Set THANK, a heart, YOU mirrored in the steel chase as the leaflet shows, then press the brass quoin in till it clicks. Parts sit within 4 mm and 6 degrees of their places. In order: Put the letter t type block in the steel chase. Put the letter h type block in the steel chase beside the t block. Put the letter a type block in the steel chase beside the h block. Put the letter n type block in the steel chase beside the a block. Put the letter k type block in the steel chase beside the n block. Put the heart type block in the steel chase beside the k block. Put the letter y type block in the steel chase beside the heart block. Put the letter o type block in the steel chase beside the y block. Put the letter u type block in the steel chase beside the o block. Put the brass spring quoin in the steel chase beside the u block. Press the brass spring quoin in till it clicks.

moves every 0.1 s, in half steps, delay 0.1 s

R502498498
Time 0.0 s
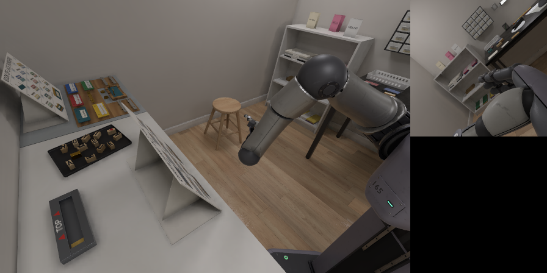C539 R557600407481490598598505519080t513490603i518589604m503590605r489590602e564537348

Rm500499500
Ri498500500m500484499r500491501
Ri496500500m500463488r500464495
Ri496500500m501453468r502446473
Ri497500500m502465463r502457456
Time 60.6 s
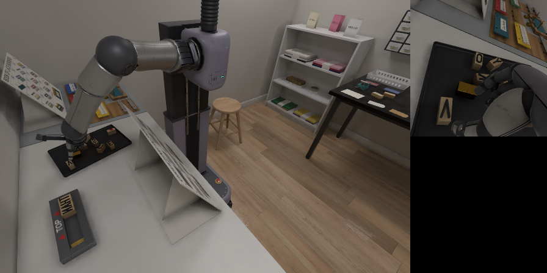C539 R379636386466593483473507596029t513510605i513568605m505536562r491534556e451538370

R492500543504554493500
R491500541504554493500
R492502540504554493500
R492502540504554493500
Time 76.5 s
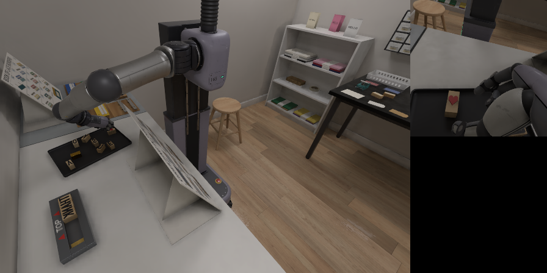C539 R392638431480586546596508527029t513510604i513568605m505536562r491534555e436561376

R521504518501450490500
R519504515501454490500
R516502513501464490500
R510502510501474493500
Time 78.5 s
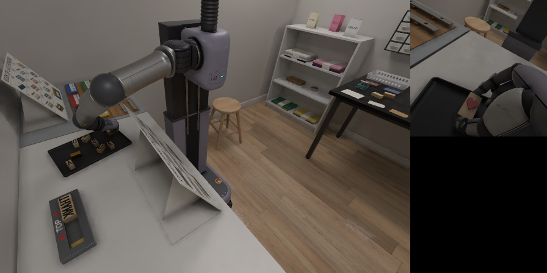C539 R393648438471588537579500561021t513515604i513562605m505536562r491534555e437563376

Rt500513498i501486497m500500497
Rr500500497
Rt501513498m500500497
R503496500r500500498
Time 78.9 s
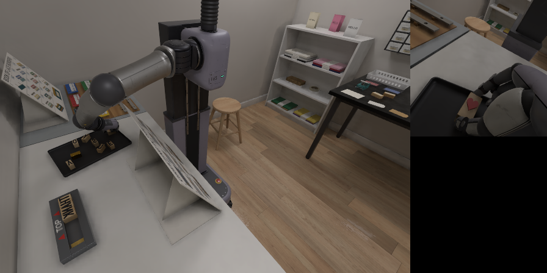C539 R393648438471588537579500561019t513516604i512560605m506536559r491534553e437563376

R503484500m500500497r500500498
R503468500r500500498
R501450499500502500500
R501438496499506501500m500500498r500501498
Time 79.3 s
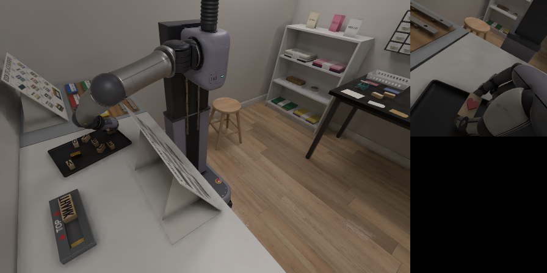C539 R393646438471588537579500561019t513517604i512560605m506536556r491534550e438563375

R504440490499514501500
R507450482496524504500
R508466474496536507500m500501498r500501498
R510482467494544509500
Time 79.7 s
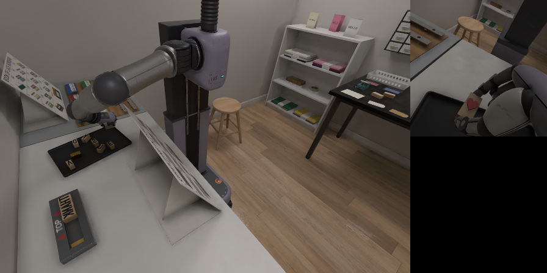C539 R394637437473588538583502555019t513517604i512560605m506536554r491535549e441561373

R510492465496550510500
R509496462496552510500
R511498460499554510500
R511498457499554510500e479492513
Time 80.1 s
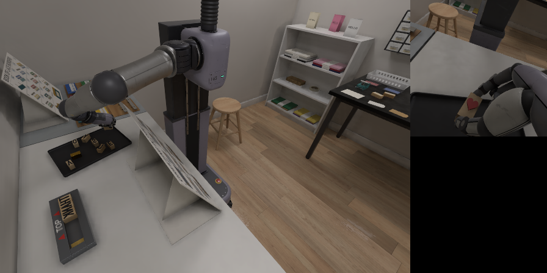C539 R395636431479588543594507532020t513517604i512560605m506537553r491536547e440560374

R511498457499554510500
R511498457499554510500
R509500456502554510500
R509500453502554510500
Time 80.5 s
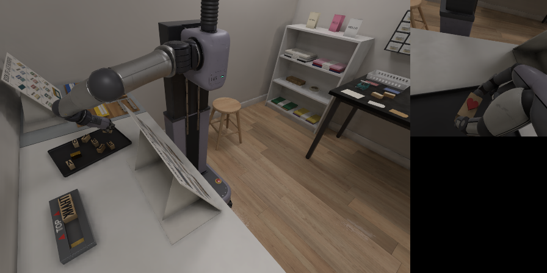C539 R397636425487587547599512504020t513517604i512560605m506537553r491536547e438559375

R509500450500554508500
R511498449500554508500
R509498448501554507500
R508498446500554506500
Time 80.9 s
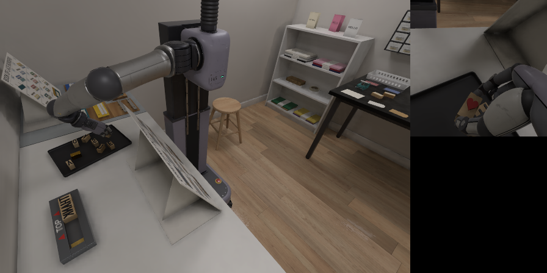C539 R398636418497586551596517477020t513517604i512560605m506537553r491536547e436559376

R508498443500554506500
R509498442500554506500
R508498441500552506500
R508498438500554506500
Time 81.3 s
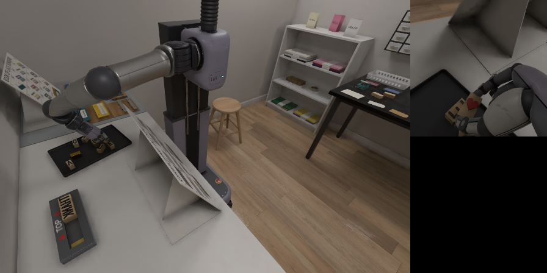C539 R399636409508586550585520451020t513517604i512560605m506537553r491536547e435559377

R508498435497554506500
R506498433497554506500
R508498432497554506500
R506498431499554504500t500513497
